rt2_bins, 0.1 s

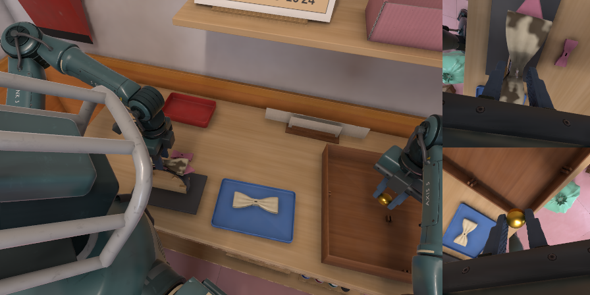R 513 -391 233, -1 0 -100, -27 -96 1, 26. L 321 135 160, 0 0 -100, 92 40 0, 32. Base. Camera 43 -272 783, 51 37 -77, 60 -80 1

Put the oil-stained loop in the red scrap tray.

0 128 128 128 128 128 128 255 128 128 127 128 128 128 181 128 128 128
